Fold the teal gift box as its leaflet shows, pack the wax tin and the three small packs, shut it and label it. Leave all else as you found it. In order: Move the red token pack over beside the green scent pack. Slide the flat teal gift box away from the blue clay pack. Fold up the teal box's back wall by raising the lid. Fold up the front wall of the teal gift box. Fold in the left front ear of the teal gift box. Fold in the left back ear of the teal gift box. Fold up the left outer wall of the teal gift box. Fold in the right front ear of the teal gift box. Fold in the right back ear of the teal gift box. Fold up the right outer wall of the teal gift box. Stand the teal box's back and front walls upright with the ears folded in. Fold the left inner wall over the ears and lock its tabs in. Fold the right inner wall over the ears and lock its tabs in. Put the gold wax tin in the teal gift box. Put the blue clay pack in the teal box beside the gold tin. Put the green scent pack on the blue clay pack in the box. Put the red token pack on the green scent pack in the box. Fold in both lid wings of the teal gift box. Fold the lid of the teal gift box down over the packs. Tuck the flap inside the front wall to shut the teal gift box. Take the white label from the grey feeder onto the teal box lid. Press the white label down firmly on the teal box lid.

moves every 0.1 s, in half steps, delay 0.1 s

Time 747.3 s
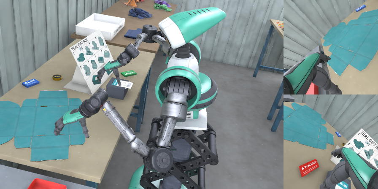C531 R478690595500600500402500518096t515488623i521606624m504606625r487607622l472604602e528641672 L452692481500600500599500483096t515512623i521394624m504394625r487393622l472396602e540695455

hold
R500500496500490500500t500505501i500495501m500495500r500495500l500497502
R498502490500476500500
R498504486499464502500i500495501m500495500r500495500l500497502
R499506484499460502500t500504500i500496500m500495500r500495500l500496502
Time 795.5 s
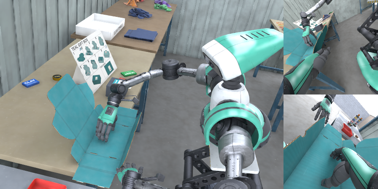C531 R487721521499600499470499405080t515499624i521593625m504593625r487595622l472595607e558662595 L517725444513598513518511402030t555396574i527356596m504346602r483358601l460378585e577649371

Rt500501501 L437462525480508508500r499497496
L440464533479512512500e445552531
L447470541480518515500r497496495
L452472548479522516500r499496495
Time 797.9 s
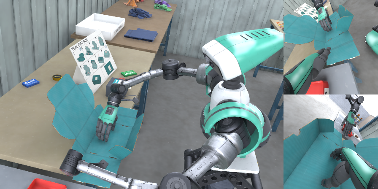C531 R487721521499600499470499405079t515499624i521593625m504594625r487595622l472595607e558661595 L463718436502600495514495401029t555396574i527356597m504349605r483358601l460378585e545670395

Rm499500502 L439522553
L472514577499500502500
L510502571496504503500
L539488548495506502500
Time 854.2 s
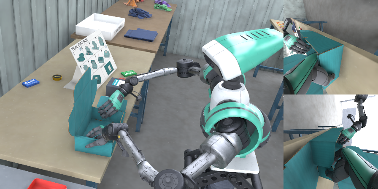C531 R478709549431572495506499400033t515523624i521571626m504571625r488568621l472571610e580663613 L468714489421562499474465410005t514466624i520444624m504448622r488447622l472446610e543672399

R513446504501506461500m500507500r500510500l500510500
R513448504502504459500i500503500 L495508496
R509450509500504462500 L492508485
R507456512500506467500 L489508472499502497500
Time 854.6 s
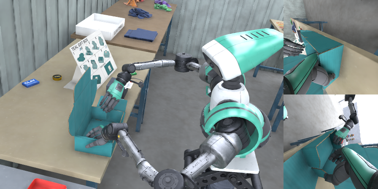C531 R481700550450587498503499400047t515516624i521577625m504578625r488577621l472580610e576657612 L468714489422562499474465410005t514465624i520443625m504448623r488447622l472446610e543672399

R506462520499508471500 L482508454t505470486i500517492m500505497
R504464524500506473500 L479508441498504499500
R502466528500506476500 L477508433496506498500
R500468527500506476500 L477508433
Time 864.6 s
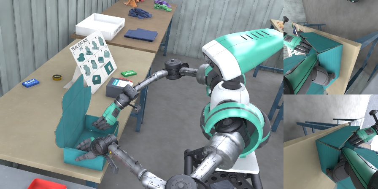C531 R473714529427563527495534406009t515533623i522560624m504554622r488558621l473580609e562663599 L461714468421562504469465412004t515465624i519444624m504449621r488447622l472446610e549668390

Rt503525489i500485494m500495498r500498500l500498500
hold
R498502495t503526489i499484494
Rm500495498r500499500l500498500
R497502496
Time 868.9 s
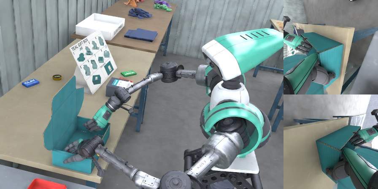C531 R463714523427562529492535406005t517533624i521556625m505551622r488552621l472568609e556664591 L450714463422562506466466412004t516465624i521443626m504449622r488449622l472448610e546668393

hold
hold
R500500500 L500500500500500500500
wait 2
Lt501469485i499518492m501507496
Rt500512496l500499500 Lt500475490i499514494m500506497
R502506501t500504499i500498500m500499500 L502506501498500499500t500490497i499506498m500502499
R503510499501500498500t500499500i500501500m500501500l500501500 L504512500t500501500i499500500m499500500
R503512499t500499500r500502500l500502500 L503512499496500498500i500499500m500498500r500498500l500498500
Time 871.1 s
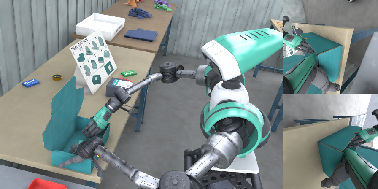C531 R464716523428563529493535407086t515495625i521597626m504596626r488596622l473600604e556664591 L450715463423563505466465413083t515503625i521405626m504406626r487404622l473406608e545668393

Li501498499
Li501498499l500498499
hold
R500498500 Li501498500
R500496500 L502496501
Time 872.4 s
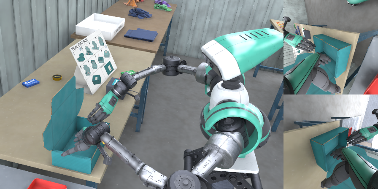C531 R472694528430565528493533406086t515496625i521597626m504597626r488598621l473598606e561656599 L458693457425566505467468411087t515504625i521403625m504403626r487402622l473403606e550660386

R562478545479512479500e547486549 L557482496511484472500
R563488550476516475500 L557488501511482468500
R563492550475516474500 L557492501512482466500
R564492551475514473500 L557492501514482467500
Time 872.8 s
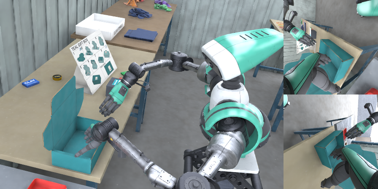C531 R486691537443579523488519403086t515496625i521597626m504597626r488598621l473598606e571654609 L471690457440580503472482406087t515504625i521403625m504403626r487402622l473403606e554657382

R564492551475514473500 L558494499513482468500e521484484
R564494551474516472500 L558494499513482468500e521482484
R563494553474516472500 L557492501514482467500
R563496553475516473500 L557496501514482467500
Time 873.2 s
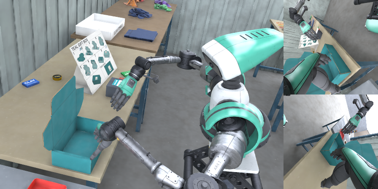C531 R500690547461591512480505402086t515496625i521597626m504597626r488598621l473598606e585653617 L483690457459591505482497402087t515504625i521403625m504403626r487402622l473403606e559654379

R563494553475516473500 L555494500512484466500
R563494553475516474500 L558494499512484466500
R563494553473514474500 L558494499514482467500
R563496553474514472500 L556494498513482468500
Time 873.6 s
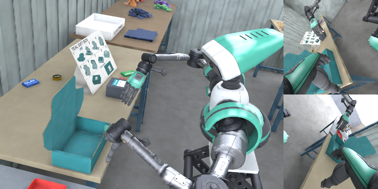C531 R513688557478597499470492405086t515496625i521597626m504597626r488598621l473598606e600651622 L496689457480597510495509401087t515504625i521403625m504403626r487402622l473403606e564652376

R563496554475516473500 L556496498513482468500
R560496551476516475500 L554494499513484468500
R541496535484510483500 L538496500509488477500
hold
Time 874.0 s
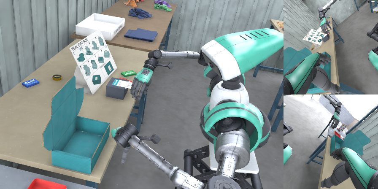C531 R525687566492598485459483411086t515496625i521597626m504597626r488598621l473598606e614647624 L507688457498599517508517402087t515504625i521403625m504403626r487402622l473403606e571649373

hold
R498502499 L498502499
hold
B501500497
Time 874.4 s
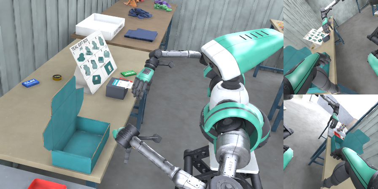C531 R525688566493599484459483411086t515496625i521597626m504597626r488598621l473598606e614647624 L507688457499599517509517402087t515504625i521403625m504403626r487402622l473403606e571649373

B502499490
B504497481
B505496473
B507495465
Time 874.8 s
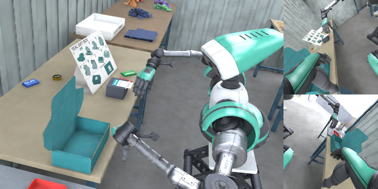C531 R527688570493599485456483412086t515496625i521597626m504597626r488598621l473598606e617647625 L505688462499599517505517402087t515504625i521403625m504403626r487402622l473403606e567649375

B508494457
B510493450
B511492443
B513491437
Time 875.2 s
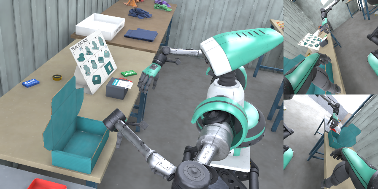C531 R535688584491599486445483418086t515496625i521597626m504597626r488598621l473598606e629647627 L499688480501599517493517402087t515504625i521403625m504403626r487402622l473403606e551649384

B514490431
B514489426
B515488421
B516487417
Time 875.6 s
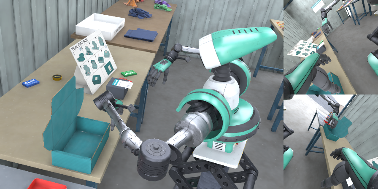C531 R549688605488599488430483431086t515496625i521597626m504597626r488598621l473598606e650647628 L494688510505599516474517405087t515504625i521403625m504403626r487402622l473403606e527649404

B516487415
B516487413
B517487411
B517487410
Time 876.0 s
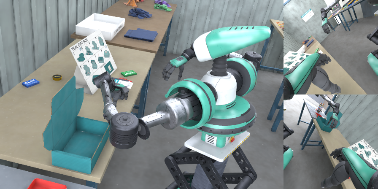C531 R577688627485599491414483453086t515496625i521597626m504597626r488598621l473598606e682647621 L497688551509599514449517416087t515504625i521403625m504403626r487402622l473403606e498649445

B517487411
B517487413
B517487414
B516487417
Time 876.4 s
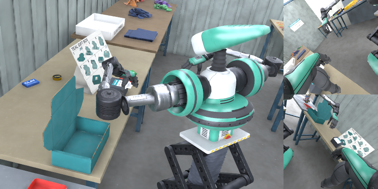C531 R602688639484599495405483473086t515496625i521597626m504597626r488598621l473598606e701647612 L507688582512599512432517429087t515504625i521403625m504403626r487402622l473403606e487649473

B515488420
B514489425
B513490429
B512491435
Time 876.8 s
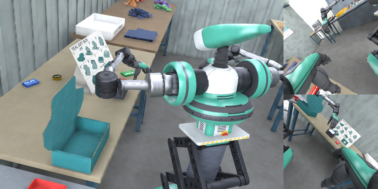C531 R630688646483599498402483494086t515496625i521597626m504597626r488598621l473598606e720647597 L525688611514599509418517446087t515504625i521403625m504403626r487402622l473403606e481649510

B512491441
B511492448
B509494455
B507495463
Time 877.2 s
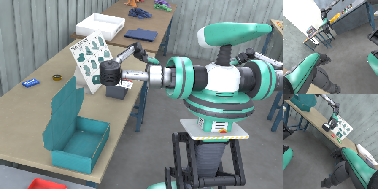C531 R650688646483599501402483510086t515496625i521597626m504597626r488598621l473598606e733647582 L541688629515599506410517460087t515504625i521403625m504403626r487402622l473403606e482649538

B506496471
B504497479
B502498487
B502500495
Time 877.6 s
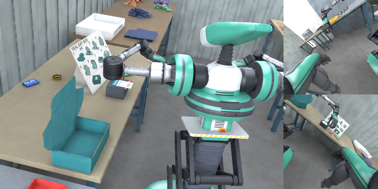C531 R660688645483599502403483518086t515496625i521597626m504597626r488598621l473598606e738647574 L550688636516599505407517467087t515504625i521403625m504403626r487402622l473403606e484649553

B505508500
B510519501
B516531500
B522541500
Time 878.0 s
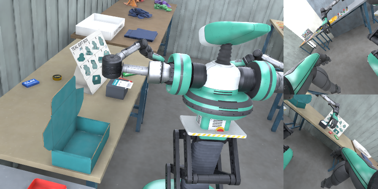C531 R655688648483598503403482518086t515496625i521597626m504597626r488598621l473598606e732647576 L545688639515599506407516467087t515504625i521403625m504403626r487402622l473403606e477649557

B527550500
B531555500
B532558500
B532558500
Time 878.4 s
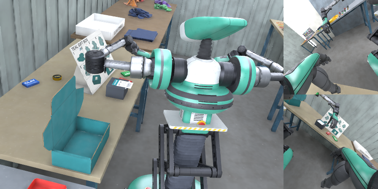C531 R631688658483599503403483518086t515496625i521597626m504597626r488598621l473598606e709647587 L521688650516599505407517467087t515504625i521403625m504403626r487402622l473403606e455649567

B531557500
B529552501
B524544501
B519534500
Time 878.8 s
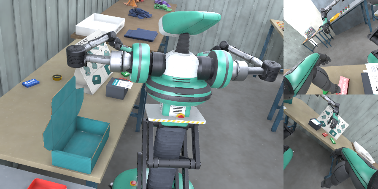C531 R610688668483599502403483518086t515496625i521597626m504597626r488598621l473598606e691647595 L500688659516599505407517467087t515504625i521403625m504403626r487402622l473403606e437649575

B513523500
B506512500
hold
hold
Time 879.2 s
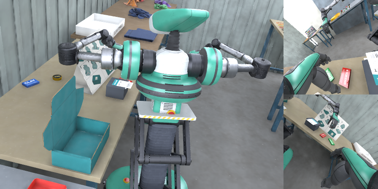C531 R602688672483599502403483518086t515496625i521597626m504597626r488598621l473598606e680647600 L492688663516599505407517467087t515504625i521403625m504403626r487402622l473403606e426649580

hold
hold
hold
hold
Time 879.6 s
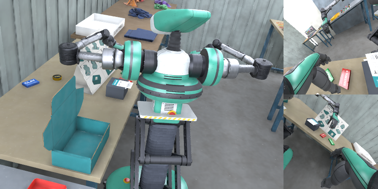C531 R602688671483599502403483518086t515496625i521597626m504597626r488598621l473598606e680647599 L493688663516599505407517467087t515504625i521403625m504403626r487402622l473403606e426649580

hold
hold
L468470498499496502500i500499500m500498500r500499500l499498499
L433440497499492502500
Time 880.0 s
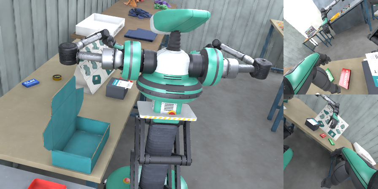C531 R603688671483599502403483518086t515496625i521597626m504597626r488598621l473598606e680647599 L491686662516599505407516467087t515504625i521403625m504403626r487402622l473403606e426648579

L414422494499488502500
L415424492498488504500
L417422493498490504500
L416424495496490503500
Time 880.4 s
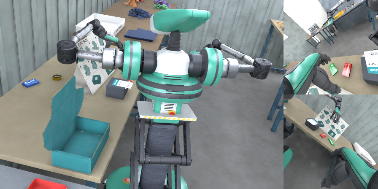C531 R602688671483599503403483518086t515496625i521597626m504597626r488598621l473598606e680647600 L475673661514599506410515460088t515504625i521402625m504401626r487401622l473403606e426644573

L416424495496490503500
L416426495498490504500
L416424495498490504500
L418424496498490504500
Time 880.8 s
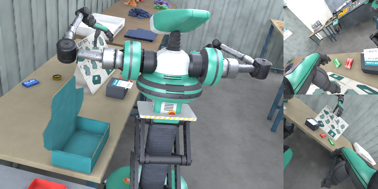C531 R602688671483599503403483518086t515496625i521597626m504597626r488598621l473598606e680647599 L456655660512599506413513453088t515504625i521402625m504401626r487401622l473403606e426642572

L418424496496488503500
L418426494498488504500
L417438493498488504500
L416454491497488505500
